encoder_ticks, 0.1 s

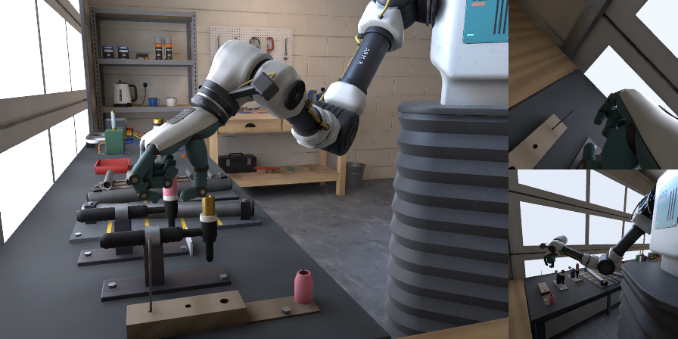R joints 27 17 85 -7 -76 34, 571 -419 158, 9 -6 -99, 79 -60 10, 16, tips 17 25 107, 17 69 108, 7 43 74, -10 40 66, -21 39 59. Torso joints 447. Base. Camera 1029 -102 320, -90 -38 -20, -38 92 0
2358,2247,3012,1968,1186,2431,16,17,25,107,17,69,108,7,43,74,-10,40,66,-21,39,59,447,0,0,2048

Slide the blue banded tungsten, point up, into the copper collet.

2402,2247,2929,2017,1278,2325,16,17,24,106,17,70,107,7,43,73,-10,40,66,-21,39,59,447,0,0,2048
